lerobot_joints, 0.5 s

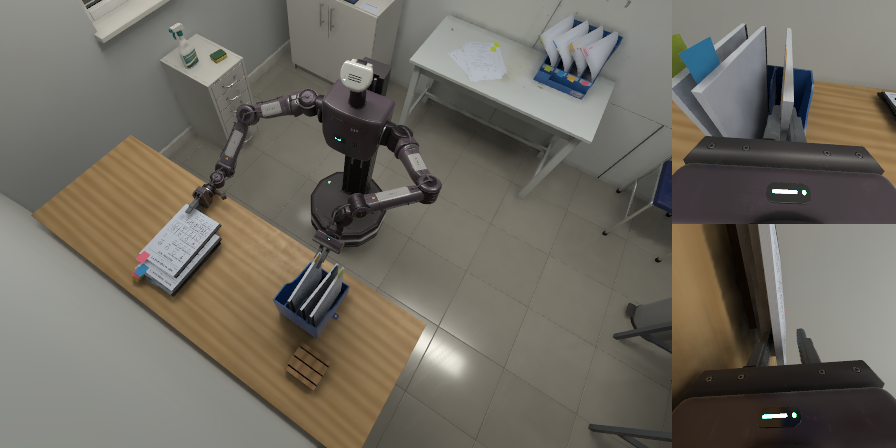R joints 70 60 -113 59 40 -5 -170, 729 -502 844, 100 1 0, 0 0 100, 36. L joints 103 45 -97 95 -38 -37 -59, 734 166 1028, 93 -5 -37, -5 -100 0, 9. Torso joints 594. Base. Camera 1116 398 2256, -41 -18 -89, -46 89 3
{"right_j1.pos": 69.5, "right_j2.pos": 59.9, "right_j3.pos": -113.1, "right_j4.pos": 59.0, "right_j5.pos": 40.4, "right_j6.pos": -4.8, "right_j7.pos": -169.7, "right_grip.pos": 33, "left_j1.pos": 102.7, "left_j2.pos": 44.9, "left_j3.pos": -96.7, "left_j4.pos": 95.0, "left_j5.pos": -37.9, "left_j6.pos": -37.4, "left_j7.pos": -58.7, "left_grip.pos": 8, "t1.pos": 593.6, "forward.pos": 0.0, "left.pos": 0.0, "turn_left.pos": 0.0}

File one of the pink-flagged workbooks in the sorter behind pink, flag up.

{"right_j1.pos": 69.5, "right_j2.pos": 59.7, "right_j3.pos": -113.1, "right_j4.pos": 58.8, "right_j5.pos": 40.3, "right_j6.pos": -4.8, "right_j7.pos": -169.6, "right_grip.pos": 33, "left_j1.pos": 102.2, "left_j2.pos": 44.9, "left_j3.pos": -97.2, "left_j4.pos": 94.9, "left_j5.pos": -36.6, "left_j6.pos": -37.9, "left_j7.pos": -59.6, "left_grip.pos": 0, "t1.pos": 593.6, "forward.pos": 0.1, "left.pos": 0.0, "turn_left.pos": 0.0}
